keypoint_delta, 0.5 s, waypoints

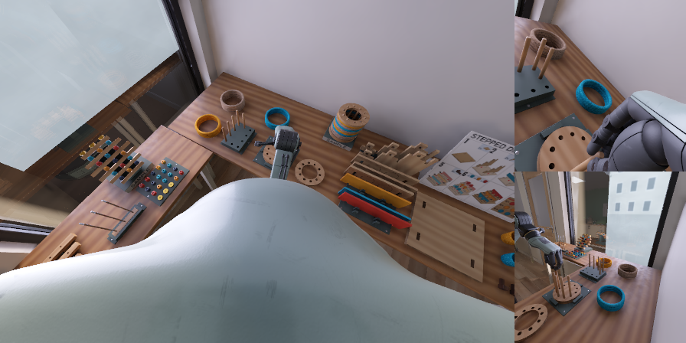R 99 717 476, 0 100 2, 18 -2 98, 3, tips 19 45 149, 30 66 150, 8 68 149, -13 48 77. Base. Head 5 64. Camera 1712, 0 90 44, 100 0 0

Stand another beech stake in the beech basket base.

R500517502501499503500500494t500501500i500498499m500499500r500500501 B500500500
